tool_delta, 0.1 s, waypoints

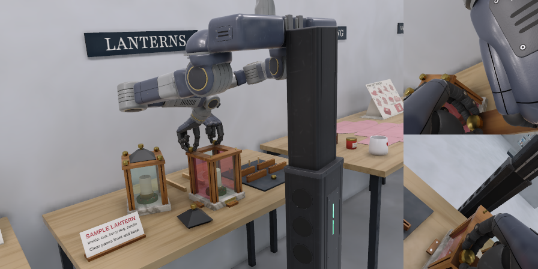R 28 365 1387, 0 100 0, 68 0 -73, 18, tips 15 30 124, 24 63 125, 6 62 125, -10 40 65, -21 39 59. L -74 365 1307, 0 100 0, 84 0 -54, 18, tips 16 -30 124, 24 -63 126, 6 -62 125, -10 -40 65, -21 -39 59. Base. Camera 591, -2 23 97, 100 8 0

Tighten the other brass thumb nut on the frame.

R501500499499500546485t502516495i498492497m500493497r500500497l501500497 L500500500500500543485t501483495i499509497m500508497r500500497l501500498 B500500500
